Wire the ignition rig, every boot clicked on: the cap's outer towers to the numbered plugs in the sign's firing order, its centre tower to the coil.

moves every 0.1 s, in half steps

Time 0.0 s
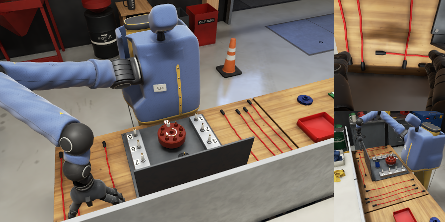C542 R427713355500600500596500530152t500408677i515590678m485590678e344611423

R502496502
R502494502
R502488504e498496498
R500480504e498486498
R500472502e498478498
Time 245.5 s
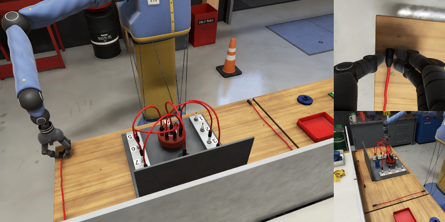C542 R352745446500600500595500533018t500478676i515519678m485519678e317612538

Rt500504500i500496500m500496500
Rt500505500i500496500m500495500
Rt500505500i500496500
Rt500499500i500501500m500499500
Rt500506497i500496498m500496498
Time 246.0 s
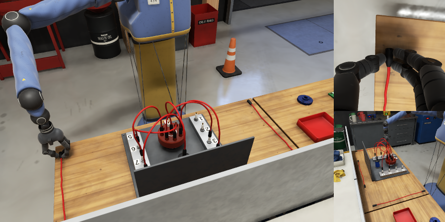C542 R352745446500600500595500533012t500481677i515516678m485515678e317612538

Rt500513494i500490496m500491496
Rt500518493i500486495m500488495
Rm500488495
hold
R502498504
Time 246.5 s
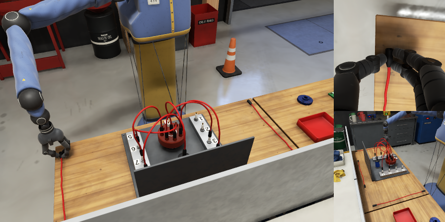C542 R352745446500600500595500533009t500483676i515515678m485514678e317613538

R500498510
R497498520
R489498540
R482498561500502500500
R475498579500504500500e462486551
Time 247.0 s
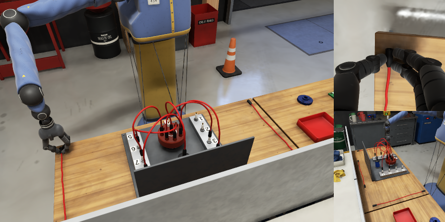C542 R349745455500600500595500532009t500483676i515515678m485514678e312612544

R475498587
R477496583500502500500
R480498569
R487498544
R495496526
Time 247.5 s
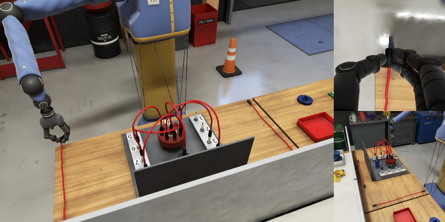C542 R344745472499600499595501531009t500483676i515515678m485514678e303608559

R498496512
hold
hold
Rt500508497i500494498m500494498
R502498502504502500500t500501500i500499500m500499500
R502504500514502504500t500499500i500501500m500502500
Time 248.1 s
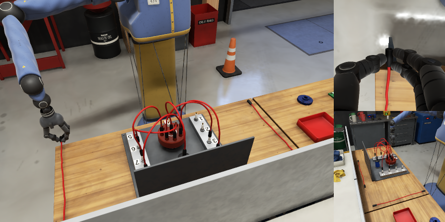C542 R344745473500600501595500530010t500483676i515516678m485515678e303608559

R502510496526500509500t500497500i500503500m500503500
R504512494528498509500t500497499i500504499m500504499
R504510496524500509500t500492500i500508500m500508500
R502502502514500506500t500494500i500507500
hold
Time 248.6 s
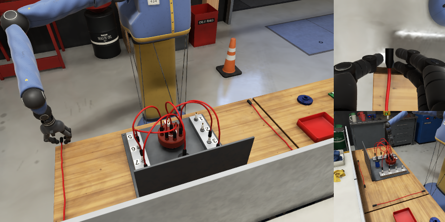C542 R344748472494598521595500530024t500475676i515523678m485522678e313612543

Rt500498500m500503500
R502496504500500502500
hold
R502498500t500504500i500496500m500496500
R502496500502496502500
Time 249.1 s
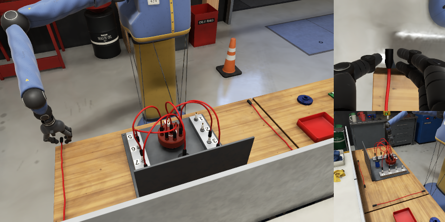C542 R344748472493597521595500530027t500474676i515524678m485524678e314613542

R502494502504492502500t500504500i500496500m500496500
R502494502504492502500t500504500i500495500m500496500
Rt500504500m500496500
R500496504500500500500t500504500i500495500m500496500
Rt500504500i500495500m500496500
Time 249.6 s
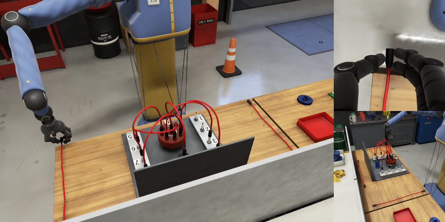C542 R344748472491597523594500534014t500481676i515517678m485518678e315613541

Rt500499500i500499500m500496500
R502498502t500499500i500501500m500496500
Rt500501500i500499500m500500499
R502496502t500516494i500488496m500491496
R500490504t500526488i500480492m500483493
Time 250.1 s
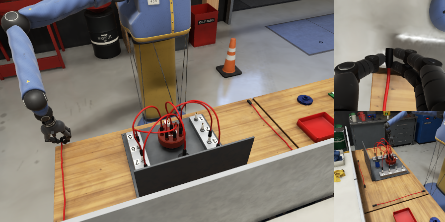C542 R344748472491597523594500534012t500481677i515516678m485515678e315613540

R500484506t500523489i500482492m500484493
R504472512494494498500t500523488i500481491m500480491
R511462520488486494500t500524488i500480491
R515448532480478489500t500526486i500479490m500478490
R521440541473470483500t500528484i500477489m500476489
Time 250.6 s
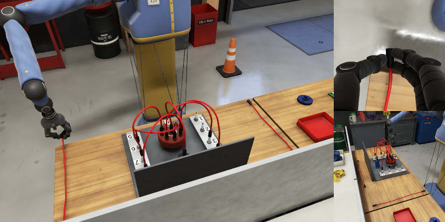C542 R345742475492598517591500541006t500485675i515513677m485515678e307609552

R530440547467464477500t500531482i500475488m500474487
R538444547465460473500t500533481i500474487m500472487
R552446546465462471500m500472486
R567446544467464467500
R587446541469468465500
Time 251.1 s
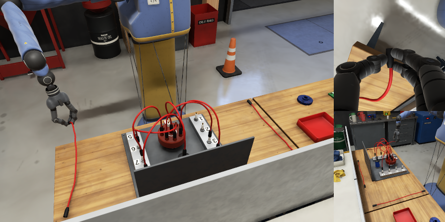C542 R358726487516597485570500572005t500486675i515512677m485515677e291601586

R603448537471474465500
R613450532475476465500
R617452530477478463500e488502552
R621454530477478463500e491510542
R619452530479478461500
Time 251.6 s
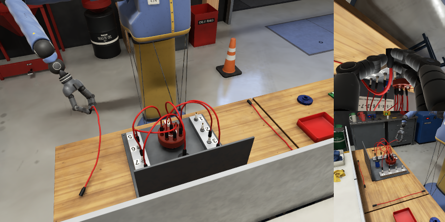C542 R389713495549582470552500585005t500486675i515512677m485515677e287600602

R619454530481478461500
R619454530481480461500
R621454530483480461500
R621454530485478458500e509514468
R621454526485478458500e510518452
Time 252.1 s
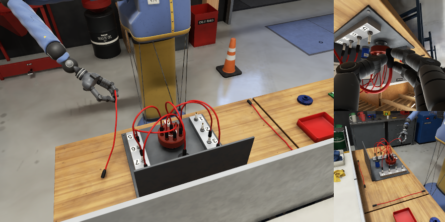C542 R422700502578555472534499594005t500486675i515512677m485515677e288601599

R619454526487480458500
R619456526489480458500
R617458522491482460500
R608466504491494464500
R598474485491508468500
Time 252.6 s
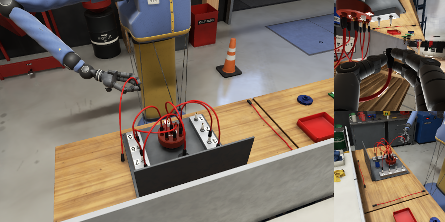C542 R453688507595523480520499598005t500486675i515512677m485515677e295606576

R585482457489524474500
R572492434491540482500e557544396
R559502422494550486500e563552396
R553504416494554490500e575562393
R555516420498550496500
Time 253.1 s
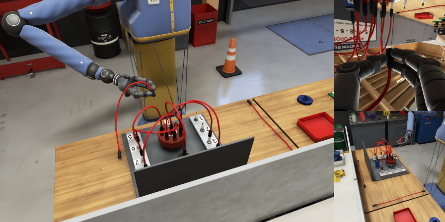C542 R470686490587506452548501588005t500486675i515512677m485515677e311619548

R564528430504542504500
R572544444510528514500
R579560461519512521500
R579564475523500525500e562490434
R570562486523494527500e554472440
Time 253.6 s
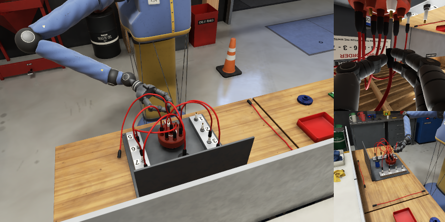C542 R488698474572520434568500574005t500486675i515512677m485515677e331628526

R554548492521492523500e541466455
R534530497515494518500
R516512499508496510500
hold
R502498504
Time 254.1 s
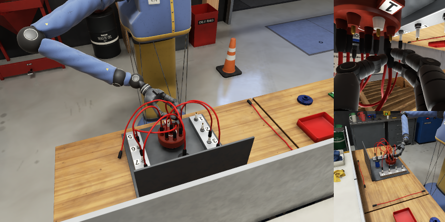C542 R498708472571538441564500577005t500486675i515512677m485515677e338623519

hold
R502498502502500502500
hold
hold
hold
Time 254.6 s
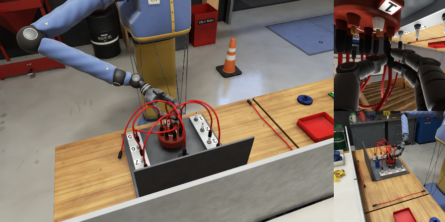C542 R498708472571539441564500577005t500486675i515512677m485515677e338623519

R502500502506500504500
R502504502514502508500
R502508500518504509500
R502514500518506509500
R502516500512504508500
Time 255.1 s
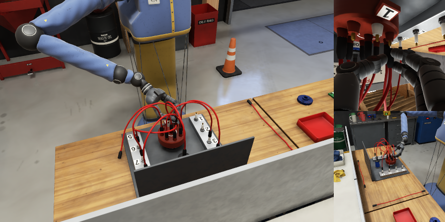C542 R498711471567550445566494575005t500486675i515512677m485515677e340618517

R500520502
R500520502
R500520504e504508498
R500520504e506504496
R502520502
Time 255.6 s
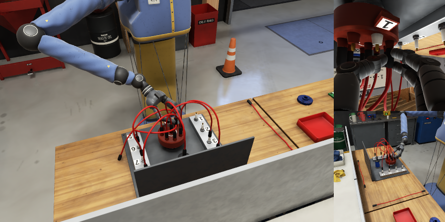C542 R498715471566552445567494574005t500486675i515512676m485515677e342619515

R502514502
hold
hold
hold
R502502502
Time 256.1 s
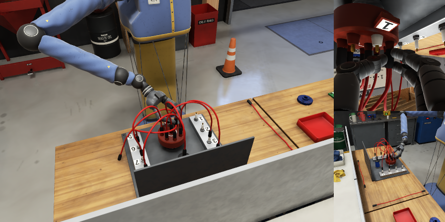C542 R498715471566551445567494574005t500486675i515512676m485515677e342619515

R502492502
R502492502
hold
hold
Rt500529483i500478489m500476488
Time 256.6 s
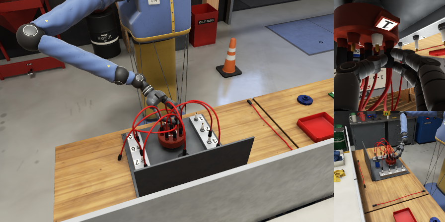C542 R498715471566552446567493574005t500486675i515512676m485514677e341619515

Rt500514493i500492496m500489495
Rt500495500i500508501m500505500
Rt500488502i500513502m500511501
Rt500486502i500514502m500512501
R500498504500500500500m500508501
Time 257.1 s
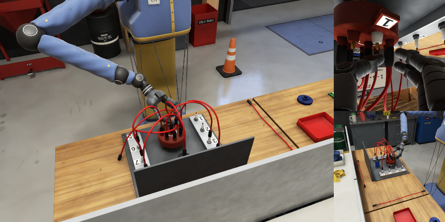C542 R498714471566552446567494574025t500476677i515523678m485523678e341618515

Rt500497500i500503500m500503500
hold
R500498504m500499500
R500496504t500501500
R494492508
R488486514
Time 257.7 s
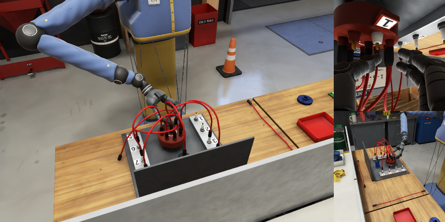C542 R497714472566552446567493574031t500473677i515526678m485526678e340618516

R479480523
R467472529
R451466528496496496500e440486552
R437464520492492490500e424482569
R424472501490484488500
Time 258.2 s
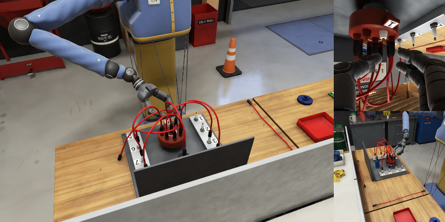C542 R488708477568550446565494576030t500473677i515526678m485525678e327615527

R411482479488474490500
R401496461490464494500
R396508449494456502500
R394516441498454510500e471464535
R390524436503454518500
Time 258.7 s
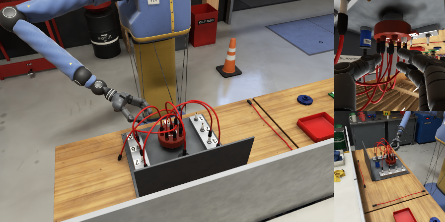C542 R459707467584544469536499593030t500473677i515526678m485525678e311608546

R390528434507456522500
R392532434507466524500
R398536431505478526500
R402544433503488528500
R416548437501494526500
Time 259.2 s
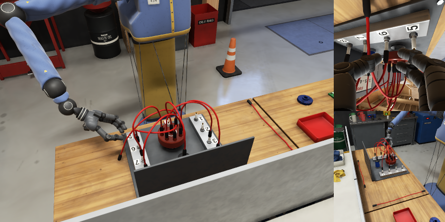C542 R430717450578562493510499600030t500473677i515526678m485525678e315603540

R436552446501500522500
R461552459501502518500
R483546475498500514500
R500534486
R508520496
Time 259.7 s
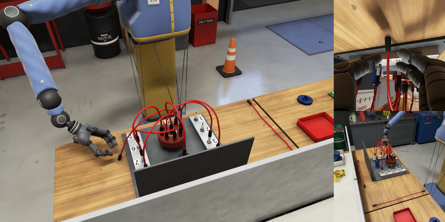C542 R420730440570571494509500600030t500473677i515526678m485525678e322604532

R508510500
hold
hold
hold
R508504502500500502500
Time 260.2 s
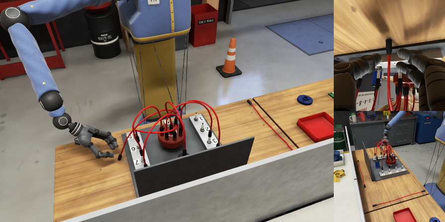C542 R421732439569572493509500600030t500473677i515526678m485525678e322605531

R514512500
R522524499500500504500
R526532499500502504500
R526534499500502504500
R520528499
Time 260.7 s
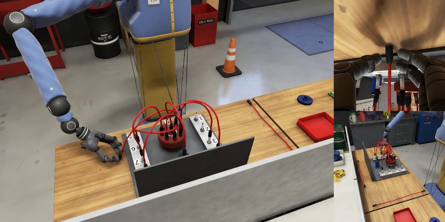C542 R427741438567574494510500600030t500473677i515526678m485525678e327608526

R514516500
R510510504
hold
R502500502
hold
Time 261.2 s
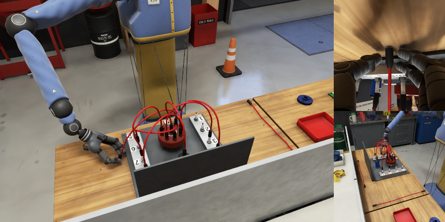C542 R428743438567574494510500600030t500473677i515525678m485525678e329610525

hold
Rt500504500i500497501m500495500
Rt500505500i500496501
Rt500505500m500494500
Rt500505500i500495500m500494500
Rt500505500i500494500m500494500
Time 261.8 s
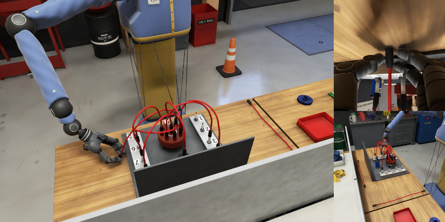C542 R428743438567574494510499600020t500479677i515524678m485519678e329610524

Rt500505500m500494500
Rt500505500i500494500m500494500
Rt500500499i500493500m500499500
Rt500499500i500493499
Ri500493499m500500499
